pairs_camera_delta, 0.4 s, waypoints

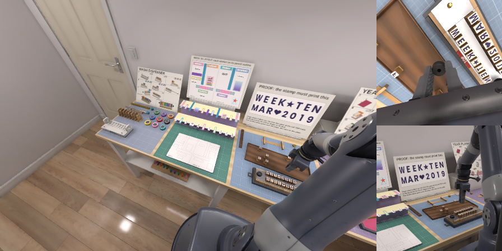R 520 213 643, 0 68 73, -69 53 -49, 23. Base. Camera 686, 0 -69 -72

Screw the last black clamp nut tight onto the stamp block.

position x=+22 y=+58 z=-53 rotation rx=-0.7 ry=-13.0 rz=-13.9 grip=-23 | base forward=+0 left=+0 turn_left=+0.0
